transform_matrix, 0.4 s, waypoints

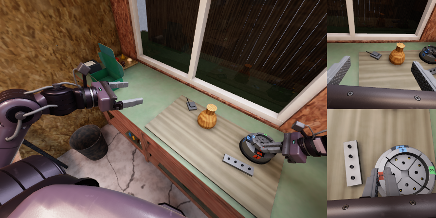R 521 -292 115, 15 55 -82, 96 -27 0, 11. L 421 270 337, 79 -53 -31, -55 -84 4, 110. Base. Camera 128 29 639, 63 25 -74, 37 -93 0
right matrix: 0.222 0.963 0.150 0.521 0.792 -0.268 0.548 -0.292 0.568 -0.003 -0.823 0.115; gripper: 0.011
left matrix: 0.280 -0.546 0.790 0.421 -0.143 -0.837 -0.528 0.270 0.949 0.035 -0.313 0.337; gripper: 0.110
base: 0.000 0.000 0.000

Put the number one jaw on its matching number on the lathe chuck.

right matrix: 0.226 0.963 0.150 0.523 0.790 -0.271 0.550 -0.291 0.570 -0.006 -0.822 0.115; gripper: 0.000
left matrix: 0.279 -0.546 0.790 0.421 -0.143 -0.837 -0.528 0.271 0.950 0.034 -0.312 0.337
base: 0.000 0.001 0.000
